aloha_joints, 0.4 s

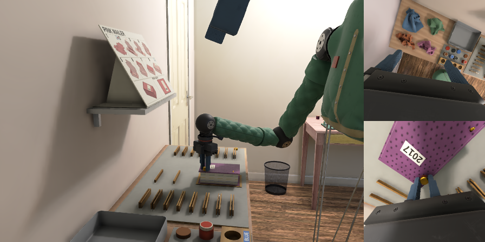R joints 12 30 -27 115 34 -109 -11, 611 -228 86, 0 -1 -100, -74 67 -1, 20. L joints 33 111 -29 105 105 -70 7, 587 762 604, 36 2 -93, 4 -100 0, 110. Torso joints 870. Base. Camera 599 1050 573, 9 -97 -21, -100 -9 -1
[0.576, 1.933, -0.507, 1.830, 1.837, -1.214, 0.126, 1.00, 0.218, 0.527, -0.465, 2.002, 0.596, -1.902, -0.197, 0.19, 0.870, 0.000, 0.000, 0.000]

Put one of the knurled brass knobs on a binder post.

[0.575, 1.932, -0.505, 1.830, 1.836, -1.215, 0.126, 1.00, 0.212, 0.525, -0.459, 2.003, 0.598, -1.901, 0.201, 0.30, 0.870, 0.000, 0.000, 0.000]
